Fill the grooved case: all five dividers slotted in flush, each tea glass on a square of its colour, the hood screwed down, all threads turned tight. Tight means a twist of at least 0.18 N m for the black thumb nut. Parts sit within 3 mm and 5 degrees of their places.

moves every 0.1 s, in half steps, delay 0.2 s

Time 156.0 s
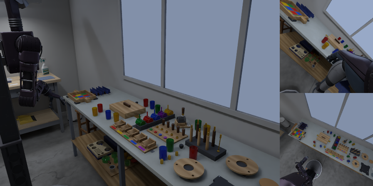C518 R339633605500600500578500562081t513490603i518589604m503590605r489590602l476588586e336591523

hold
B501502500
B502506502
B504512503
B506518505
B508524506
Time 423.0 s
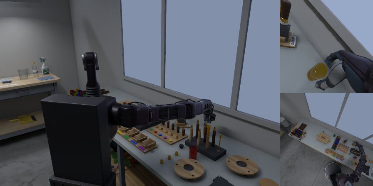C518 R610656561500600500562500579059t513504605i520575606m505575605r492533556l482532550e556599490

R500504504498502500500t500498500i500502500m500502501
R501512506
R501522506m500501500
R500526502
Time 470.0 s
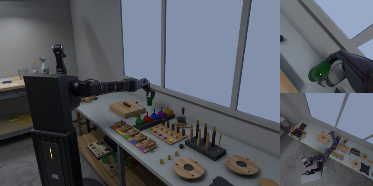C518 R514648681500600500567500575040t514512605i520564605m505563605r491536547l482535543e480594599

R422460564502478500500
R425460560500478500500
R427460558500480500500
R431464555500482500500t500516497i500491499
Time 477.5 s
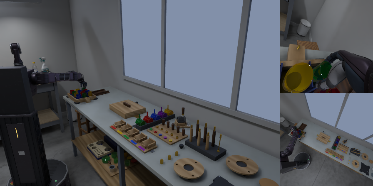C518 R332662807502600499515501599059t513503605i520575605m505575605r492534550l482534546e337604719

Rr500500502l501500501
R498490498r500500503l501500501
R498478498r500500502
R498460498r500500502l500500502
R500440498l500500501e513464495
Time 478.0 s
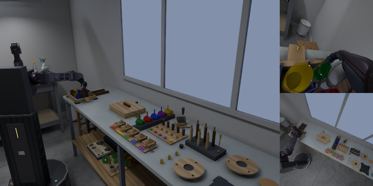C518 R332661807502600499515501599058t513504605i520574605m505575606r492534554l482533549e337603719

R498434498
R498446498
R498468498
hold
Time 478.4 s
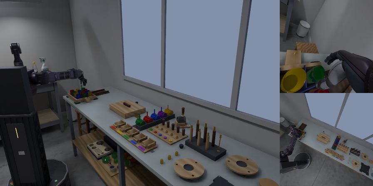C518 R332650807502600499515501599058t513504605i520574605m505575606r492534555l482533550e339596718

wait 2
Ri500501500
Rt500497500i500505500m500502500r500499504l500500501
Rt500491500i499509500m499507500r499501521l501497511
Rt500488499i498510500m498512500r497523542l499508532
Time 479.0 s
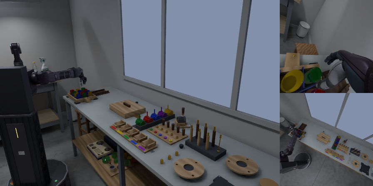C518 R332647807502600499515501599058t513504605i520574605m505575606r492534555l482533550e339596718

Rt500489499i498509499m498512500r498546542l496535539
Ri499506499r499554524l493555524
Rm500504499r500533506l495547505
Rr500515498l499521496
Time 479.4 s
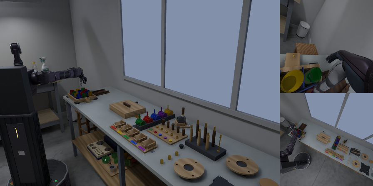C518 R332647807502600499515501599081t513491604i518587605m503587606r489563602l480551589e339596718

Rr500506499l500508496
R501498492500502500500t500516501i500488500m500488500r500490499l500490504
R504500480502508500500r500489500l500489504
R514504463502516500500t500514500i500489500m500488500r500489500l500491504
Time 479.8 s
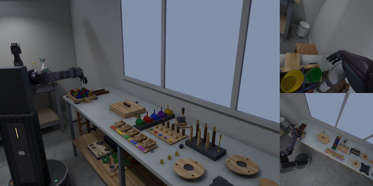C518 R332647807502600499515501599081t513490603i518587605m504589605r489588602l477585588e340596718

R522508446502524502500t500511500i500489500m500488500r500489500l500492501
R525508442502526502500i500487500m500488500r500489500l500495500
R520506452500522502500t500507500m500488500r500489500l500494500
R509504471500512500500t500505500i500495500m500495500r500495500
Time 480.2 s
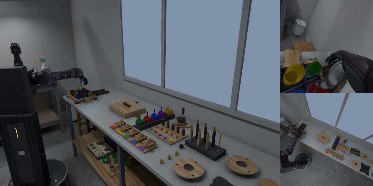C518 R336649799501600500528500596050t513509605i518571606m504572605r490572603l477571592e349595711

R501502488500506500500m500496500r500497500l500496500
Rt500500499i500499500m500499500
Rt500505499i500496499m500497499
Rt500503500i500498500m500499500
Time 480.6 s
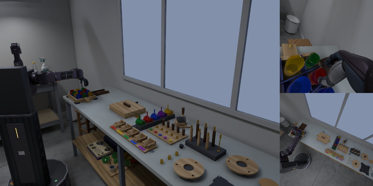C518 R338650794500600501536499593036t513515605i518563605m504564605r490564603l477566592e352595708

Rt500508499i500496499m500498499
Rt500499501i500502501m500500501
Ri500502500
B498495493
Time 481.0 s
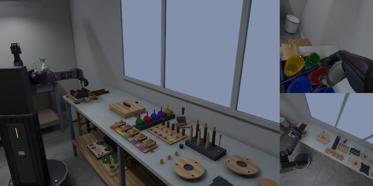C518 R338650794500600500536500593028t513520604i518559605m504562605r490564603l477565592e352595708

Rt500498500i500501500 B495488481
B490479468
B486472456
B483465446
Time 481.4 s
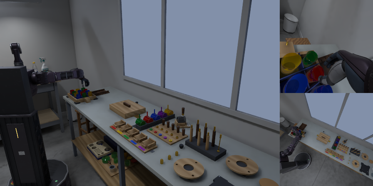C518 R347650790501600500539500592033t513516605i518562605m504562606r490563603l477565592e360595701

R500498496 B481460437
B478456431
B477454427
B476454426
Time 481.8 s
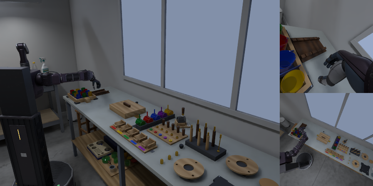C518 R383650769500600500553500585034t513516605i518562605m504562606r490563603l477565592e381595681

B477454427
B478456431
B480460437
B482465443
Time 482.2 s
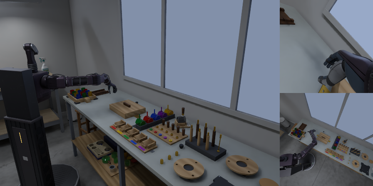C518 R435650721500600500572500569034t513516605i518562605m504562606r490563603l477565592e413595632

B486472454
B490478466
B494486479
hold
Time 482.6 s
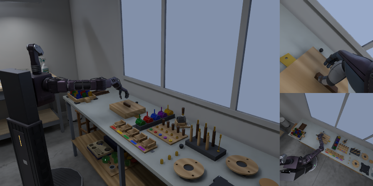C518 R461650684500600501582500557034t513516605i518562605m504562606r490563603l477565592e425595603

hold
hold
hold
hold
